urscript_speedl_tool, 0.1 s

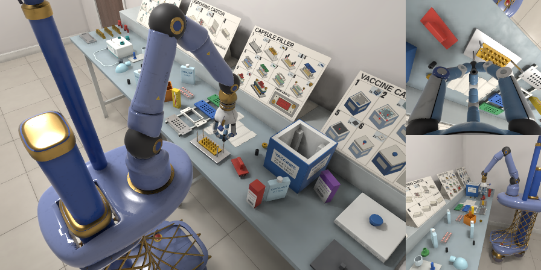R 90 785 812, -1 100 -1, -68 0 73, 9, tips 0 -12 146, 12 6 146, -10 6 145. Base. Camera 906, 0 69 72, 100 0 0

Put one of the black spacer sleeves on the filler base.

speedl(in_tool([-0.007, -0.007, 0.022, 0.00, 0.00, 0.00]), a=5)
rq_move(239)
set_thumb([0.000, 0.000, 0.000])
set_index([0.000, 0.000, 0.000])
set_middle([-0.007, -0.002, 0.011])
set_base([0.000, 0.000, 0.00])
